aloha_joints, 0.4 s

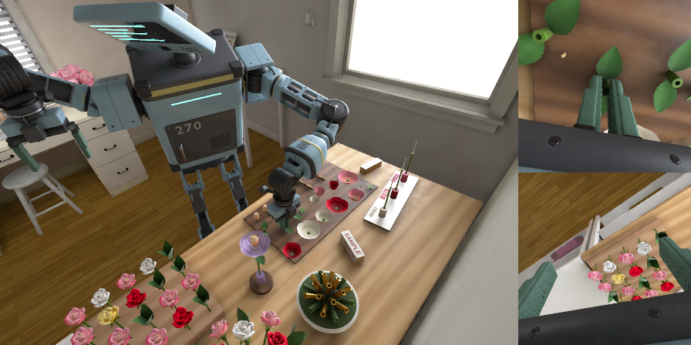R joints 25 122 17 119 129 -93 33, 320 -383 432, 0 0 -100, 0 100 0, 110. L joints 89 37 -95 100 70 -76 85, 451 164 30, 0 0 -100, -31 95 0, 9. Torso joints 465. Base. Camera 1011 -84 780, -74 23 -63, 37 93 -9
[1.549, 0.638, -1.667, 1.751, 1.227, -1.326, 1.486, 0.08, 0.441, 2.124, 0.289, 2.083, 2.246, -1.616, 0.580, 1.00, 0.465, 0.000, 0.000, 0.000]

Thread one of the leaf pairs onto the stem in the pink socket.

[1.570, 0.649, -1.651, 1.778, 1.247, -1.354, 1.492, 0.08, 0.442, 2.123, 0.288, 2.084, 2.246, -1.616, 0.580, 1.00, 0.465, 0.000, 0.000, 0.000]
